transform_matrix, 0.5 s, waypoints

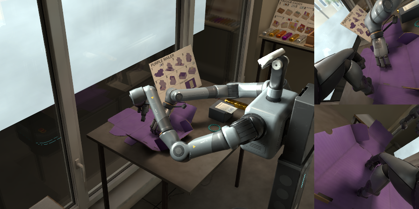R 616 81 18, 2 1 -100, 9 100 1, 74, tips 15 0 123, 28 91 125, 6 89 124, -17 92 121. L 648 199 163, 0 -1 -100, -51 86 -1, 11, tips 17 -15 108, 25 -42 64, 6 -44 75, -13 -40 67. Camera -403 1477 1263, 51 -68 -53, -80 -60 0
right matrix: -0.996 0.090 0.016 0.616 0.090 0.996 0.009 0.081 -0.016 0.011 -1.000 0.018; gripper: 0.074; thumb: 0.015 0.000 0.123; index: 0.028 0.091 0.125; middle: 0.006 0.089 0.124; ring: -0.017 0.092 0.121
left matrix: -0.859 -0.511 0.004 0.648 -0.511 0.859 -0.011 0.199 0.002 -0.011 -1.000 0.163; gripper: 0.011; thumb: 0.017 -0.015 0.108; index: 0.025 -0.042 0.064; middle: 0.006 -0.044 0.075; ring: -0.013 -0.040 0.067

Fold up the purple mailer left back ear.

right matrix: -0.996 0.085 0.000 0.614 0.085 0.996 -0.002 0.078 0.000 -0.002 -1.000 -0.004; gripper: 0.071; thumb: 0.017 0.004 0.124; middle: 0.006 0.090 0.125
left matrix: -0.822 -0.570 0.006 0.739 -0.570 0.821 -0.008 0.262 -0.001 -0.010 -1.000 0.111
